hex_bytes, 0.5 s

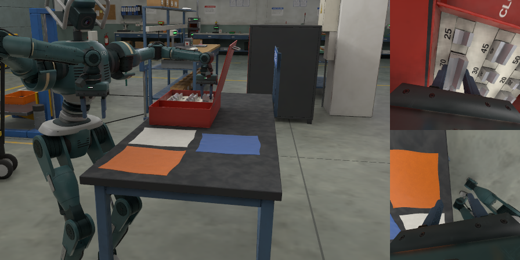R -369 341 1357, 0 100 0, -100 0 0, 59. L 66 405 2025, 1 100 0, -99 1 17, 36. Base. Camera 503, 0 28 96, 100 -1 0

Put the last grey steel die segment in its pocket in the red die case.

80080080080080080076C7FD80187E800800800FF8800800800
